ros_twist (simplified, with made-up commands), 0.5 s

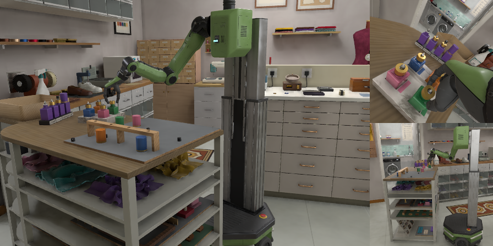R 541 -410 980, 1 0 -100, 60 -80 0, 18, tips 7 24 124, 24 69 126, 7 45 69, -10 42 62. Base. Camera 1475 1055 1260, -69 -68 -24, -70 72 -2

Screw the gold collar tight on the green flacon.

twist: {linear: {x: 0.000, y: 0.000, z: 0.000}, angular: {x: 0.00, y: 0.00, z: 0.00}}
gripper: {position: 0.000}
thumb: {thumb_x: 0.018, thumb_y: 0.037, thumb_z: -0.002}
index: {index_x: -0.009, index_y: -0.037, index_z: -0.008}
middle: {middle_x: 0.000, middle_y: 0.000, middle_z: 0.000}
ring: {ring_x: 0.000, ring_y: 0.000, ring_z: 0.000}
cmd_vel: {linear: {x: 0.000, y: 0.000}, angular: {z: 0.000}}
